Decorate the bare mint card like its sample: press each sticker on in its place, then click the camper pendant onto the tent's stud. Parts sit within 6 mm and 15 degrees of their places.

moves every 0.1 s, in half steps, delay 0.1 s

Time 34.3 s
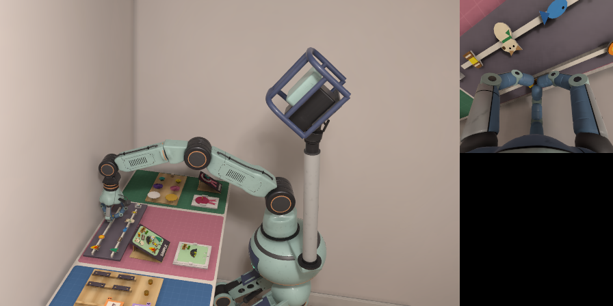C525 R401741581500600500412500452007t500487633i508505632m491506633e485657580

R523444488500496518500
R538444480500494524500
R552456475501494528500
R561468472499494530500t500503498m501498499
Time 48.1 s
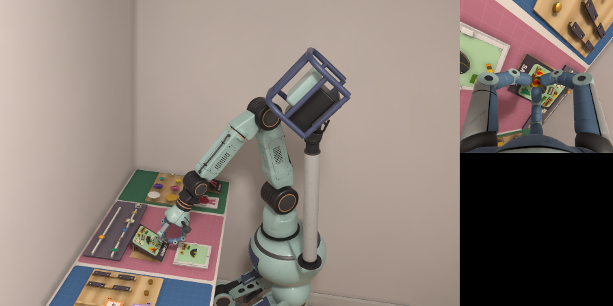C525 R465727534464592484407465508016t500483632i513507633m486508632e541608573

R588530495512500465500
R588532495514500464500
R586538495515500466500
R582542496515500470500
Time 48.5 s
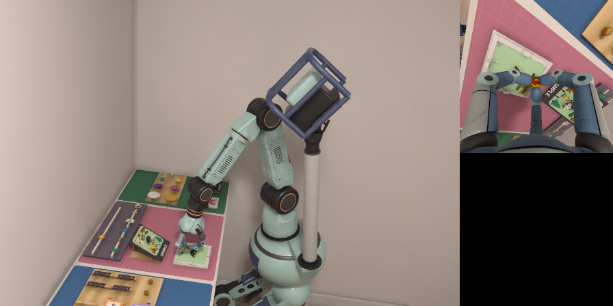C525 R485734533488599494401489505016t500483632i513507633m486508632e541608571

R558536496510500481500
R534528499
R514516501
R504506500500500498500
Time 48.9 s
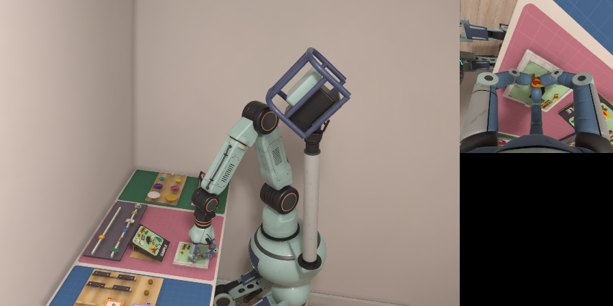C525 R496741533500600500400500505016t500483632i513507633m486508632e537610567

hold
hold
R500510500
R500522498500498500500
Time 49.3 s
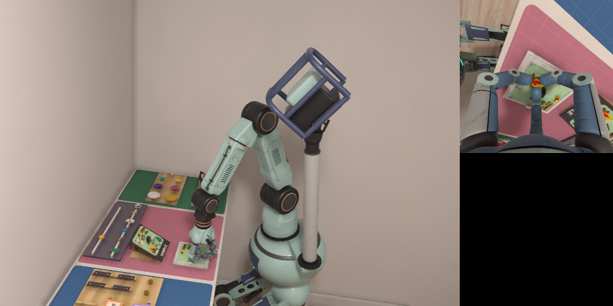C525 R496742533500600500400500505016t500483632i513507633m486508632e537610567

R500524498
R500516500i498499499m501499499
R500508500t500501500i499500500m500499500
Rt500499500i501501500m499501500
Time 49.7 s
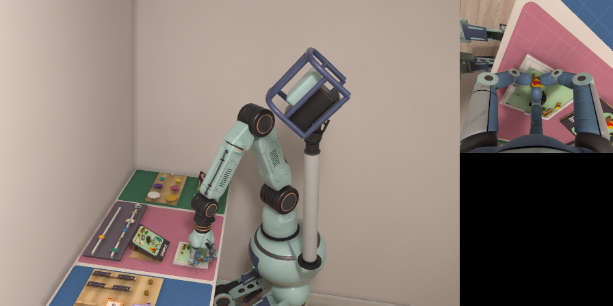C525 R496746533500600500400500504016t500483632i513507633m486508632e534612565

Rt500496500i503502500m497502500
Ri504502500m496502500
Ri504502500
hold
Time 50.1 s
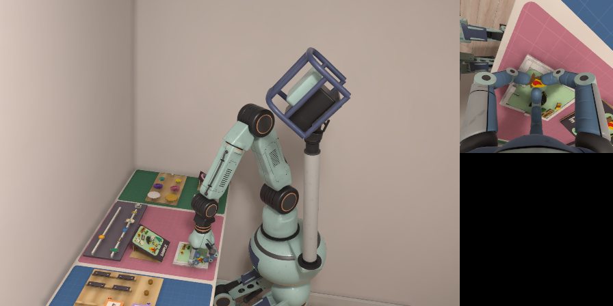C525 R496746533500600500400500504022t500480633i515509632m484509632e533612565

Ri503501500
Ri502501500
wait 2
R500486498
R504476496496500498500t500499500i501501500m498501500
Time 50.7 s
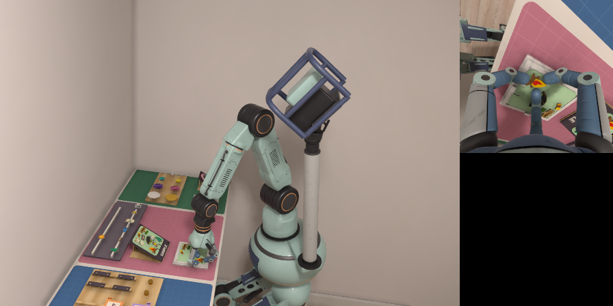C525 R496746533500600500400500504026t500479632i518510632m482510632e533612565

R511484485487500493500
R515498474479500488500t500498500i501501500
R510504477483500490500i501501500
R505508487489500495500
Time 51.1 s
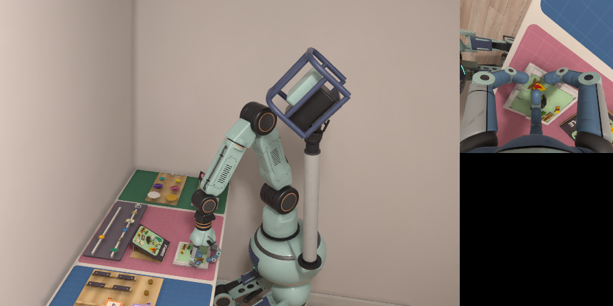C525 R499743528506599489400506504029t500478632i519511632m481511632e535611567

R502508496
R502506500
R500504502m500501500
R500504502
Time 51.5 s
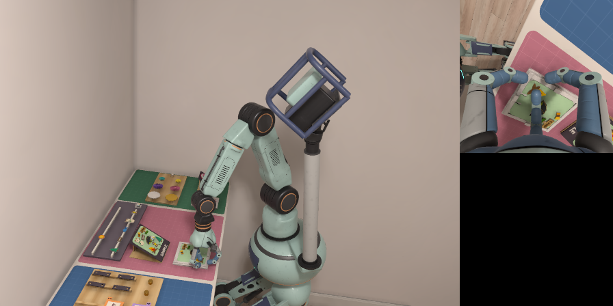C525 R499745527507599486400508504030t500477632i520512632m481511632e534612566

Rm499501501
R500504500
hold
R500504500m498501502
R500504500
Rm497501503
R500504500m497502503
Rm496502504
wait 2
R502494496m495503504
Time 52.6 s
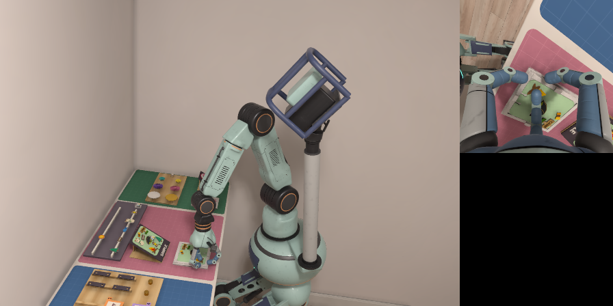C525 R499745528507599487400507504029t500477632i520512632m482511631e534612566

R502480496
R489464509498500504500
R472454525497502510500m501499499
R450460545496502521500m503499498
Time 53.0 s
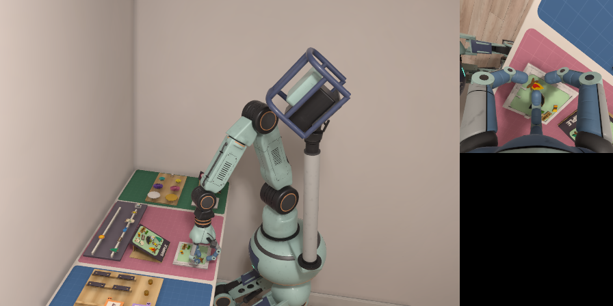C525 R497740529505599486400505504033t500477632i520512632m477513635e537610568

R432468561495502531500m503498498
R427476568498504534500t500502499i498499499m504498497
R429484568500504538500t500499500i500499500m501499499
R430488565504504538500t500501499i498499499m502498498
